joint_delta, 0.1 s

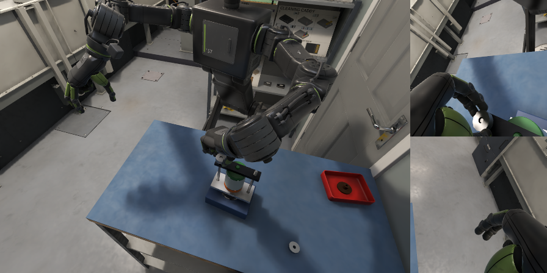R joints 105 19 -90 74 67 -91 76, 619 -104 270, -1 0 -100, 92 -40 -1, 75, tips 15 2 125, 24 92 126, 6 91 126, -10 40 66, -22 39 59. L joints 97 38 -92 48 130 -106 -103, 530 281 203, 0 -2 -100, 50 87 -2, 23, tips 14 -28 124, 24 -65 125, 6 -66 125, -10 -43 56, -22 -42 51. Torso joints 459. Base. Camera 828 417 639, -57 -37 -74, -56 83 2

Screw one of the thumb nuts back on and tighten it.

R500500500500500500500499t500500500i500500500m500501500r500500500l500500500 L500502500502500501503485t502490498i499506498m500505499r499500499l500500500 B500500500
